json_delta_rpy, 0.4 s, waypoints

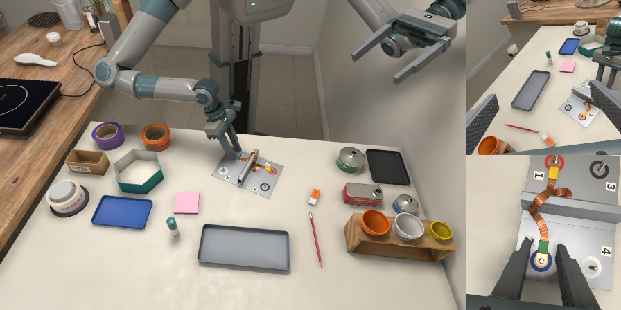R 401 -274 30, 31 24 -92, 60 -80 0, 35. L 603 12 421, 1 -88 -48, -99 5 -13, 128. Camera 985 -588 813, -57 30 -77, 46 89 0

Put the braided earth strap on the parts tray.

{"right": {"position": {"x": -0.3, "y": -0.1, "z": -19.4}}, "left": {"position": {"x": -0.1, "y": 0.0, "z": 0.0}}}
